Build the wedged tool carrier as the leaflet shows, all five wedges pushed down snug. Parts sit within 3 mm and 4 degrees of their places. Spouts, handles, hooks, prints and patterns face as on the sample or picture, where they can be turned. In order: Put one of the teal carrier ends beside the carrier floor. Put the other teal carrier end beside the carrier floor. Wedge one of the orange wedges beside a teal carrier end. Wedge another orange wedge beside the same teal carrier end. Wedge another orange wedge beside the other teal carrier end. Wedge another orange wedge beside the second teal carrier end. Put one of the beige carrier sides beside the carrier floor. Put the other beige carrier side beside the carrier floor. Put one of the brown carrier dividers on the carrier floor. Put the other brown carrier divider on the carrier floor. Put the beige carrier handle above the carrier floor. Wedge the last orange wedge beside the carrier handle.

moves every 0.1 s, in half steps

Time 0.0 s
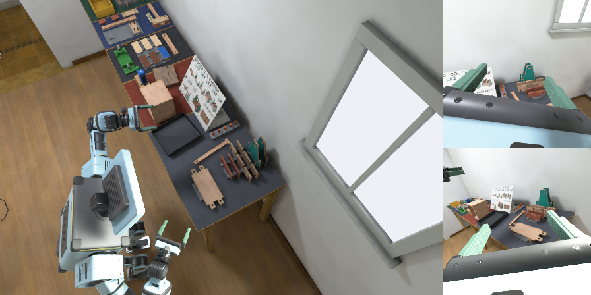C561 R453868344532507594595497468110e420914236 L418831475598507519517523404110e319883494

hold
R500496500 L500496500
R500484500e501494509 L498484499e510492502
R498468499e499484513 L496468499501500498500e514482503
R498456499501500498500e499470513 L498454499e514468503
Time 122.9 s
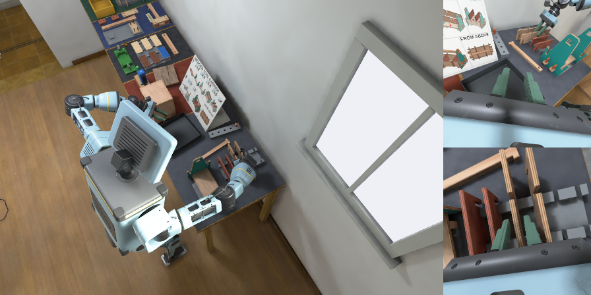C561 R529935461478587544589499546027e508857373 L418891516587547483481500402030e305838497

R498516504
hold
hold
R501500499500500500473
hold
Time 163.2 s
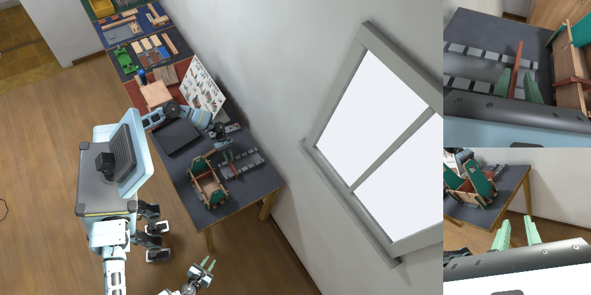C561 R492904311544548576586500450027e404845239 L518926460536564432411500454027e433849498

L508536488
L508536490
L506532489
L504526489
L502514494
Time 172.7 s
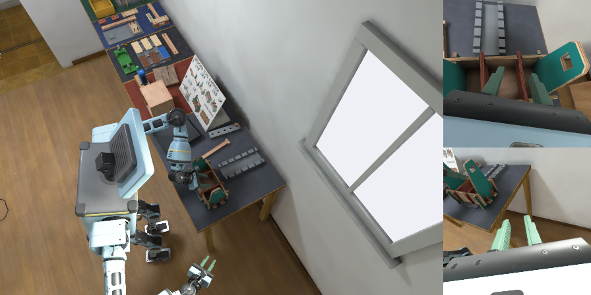C561 R492904311544548576586500450027e404845239 L485910419571569513519499402050e445832477

L504470533500536506500
L504470533500536506500e449452569
L502470532500536506500e443464574
L503470535502536507500e437482578
L500474536501538509500e436492569
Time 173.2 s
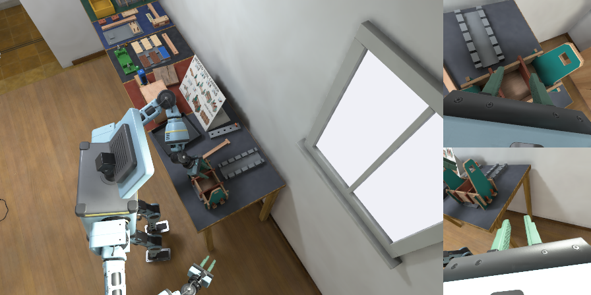C561 R492904311544548576586501450027e404845239 L486902428567573489484500401050e431823498

L503468535502536507500e434484562
L502474532502534507500e444488546
L502478526502528505500e457492532
L500486519501520503500e469494523
L501490509500512500500e484494509
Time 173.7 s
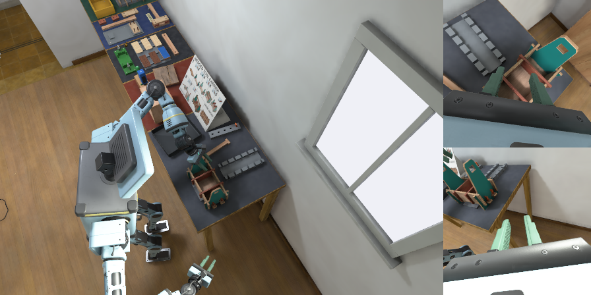C561 R492904311544548576586500450027e404845239 L486894436558577472457499410050e417820510

Le494496504
L500500500
hold
hold
B501503498
B503508493
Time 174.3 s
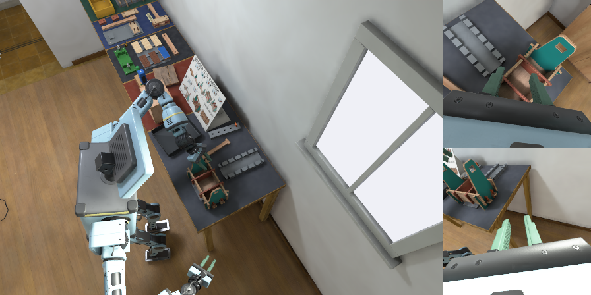C561 R492904311544548576586500449027e404844239 L486894436557577471455500410050e417819510

B506515488
B509522483
B511527479
B512530476
B513532475
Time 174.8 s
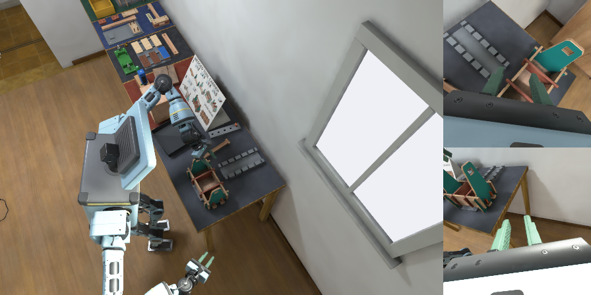C561 R490904316549548573583500444027e397844250 L493894441555577467450500414050e428819520

B513533474
B513532474
B512530476
B511527479
B509522483
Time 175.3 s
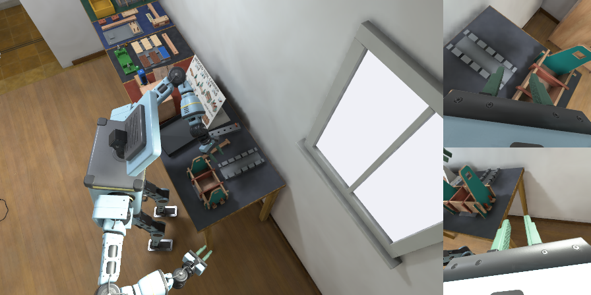C561 R487904323556548568577500436027e389844266 L502894448552577462442499419050e445819532

B506515488
B503508493
hold
hold
hold
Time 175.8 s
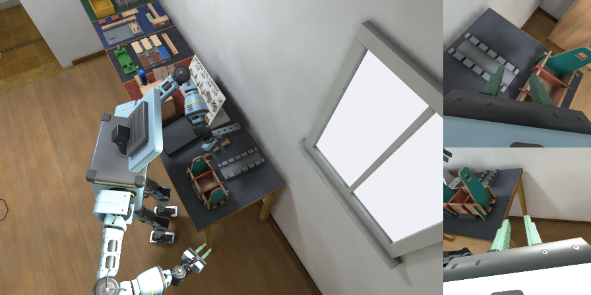C561 R487904325557548566575500434027e387844270 L505894449551577461440500420050e450819535

hold
hold
L502514500497508495500e496530516
L504530501491516491500e490556531
L505546505488522488500
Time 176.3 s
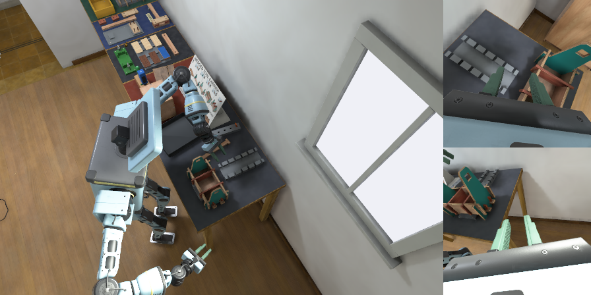C561 R487904324557548566575500434027e387844270 L505897449551574456435499424050e449825538

L507552509488528486500
L508552513490534488500
L510548518493534495500
L508532513496524497500
L507516509498514498500
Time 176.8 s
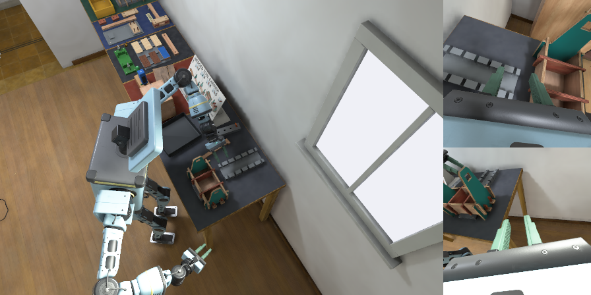C561 R487904325557548566575500434027e387844270 L508910453542566437417500444050e449829538

L503510508500508500500
L505508507500508500500
L505508507500508500500
L505508507500508500500e508492489
L505508505498508500500e502504498
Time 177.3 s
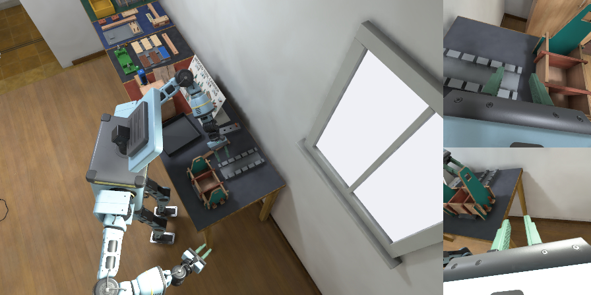C561 R487904325557548566575500434027e387844270 L509912454537565434413500451050e452825535

L501512506500510500500e502514502
L506518517504516503500e504512499
L510528528506528503500e511514492
L516528533508534501500e516518486
L517532537508536503500e518526484
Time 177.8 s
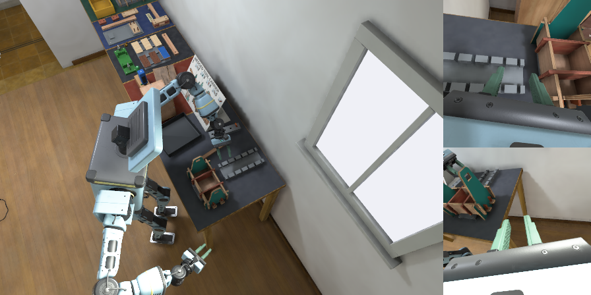C561 R487904325557548566575500434027e387844270 L511918460522568430405501470050e454829533

L517526537510536503500e516532488
L515524536512536502500e514536488
L515524538512534500500e514538488
L516522541512534500500e514538484
L512524542512534500500e515540482
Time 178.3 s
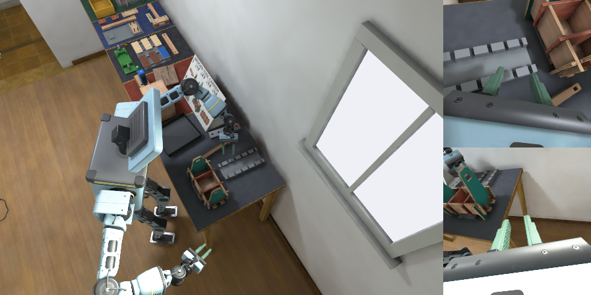C561 R487904325557548566575500434027e387845270 L515925471498575434400500503050e458839529

L514516540512534498500e513536482
L510520544514534498500e513538482
L508522546515534496500e513536480
L508516546513534494500
L506516545513534494500
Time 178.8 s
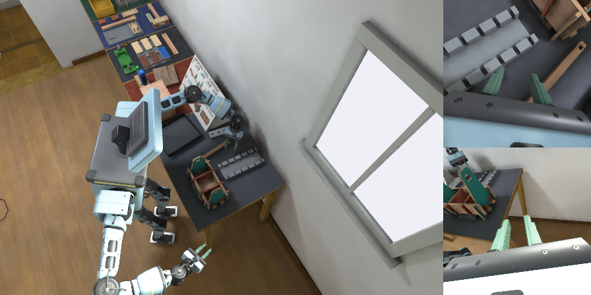C561 R487904325558548566575500434027e387844270 L518930483482583448406501535050e462848524

L502518545513534496500
L501516549513534494500e508518485
L499516550513534492500
L495516552511534492500
L495512552512534490500
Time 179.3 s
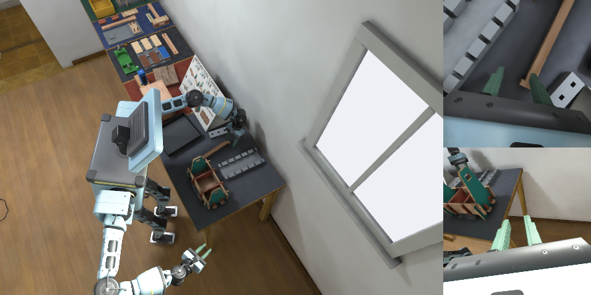C561 R487904325557548566575500434027e387845270 L518934497473590466423501564050e464852520

L491514551512532490500
L492512543509526491500
L494510531505518495500
L497506518503510496500
L499502506
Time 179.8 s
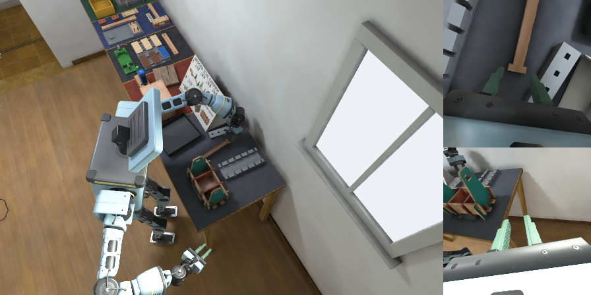C561 R487904325557548566575500434027e387845270 L516937507473594478438501578050e462851523

hold
hold
L500504500
L496522497
L495540495500502500500
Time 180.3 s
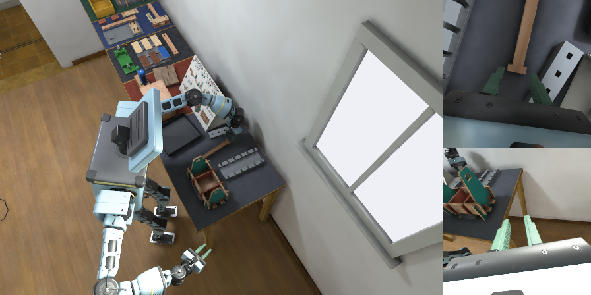C561 R487904325557548566575500434027e387845270 L516941507474594478438501579050e462852522

L495546495
L494540497
L496524499
hold
hold
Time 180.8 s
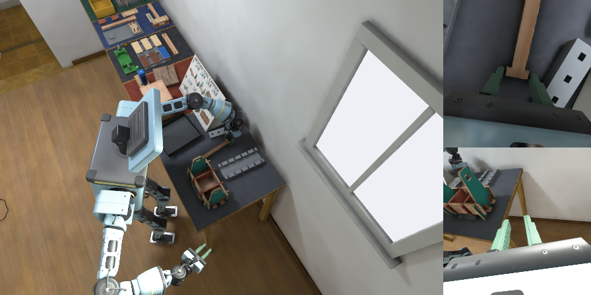C561 R487904325557548566575500434027e387845270 L515947506474594478439501579050e463858520

L500500500500500500460
L500500500500500500460
L500500500500500500460
L500500500500500500490
L500500500500500500490
L500500500500500500490
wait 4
L500480500
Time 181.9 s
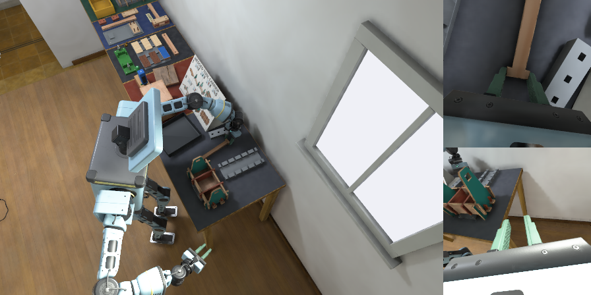C561 R487904325557548566575500434027e387845270 L515947506473594478439501579041e463858520

L500458500
L500442502
L500440502
L500446500
L500462498
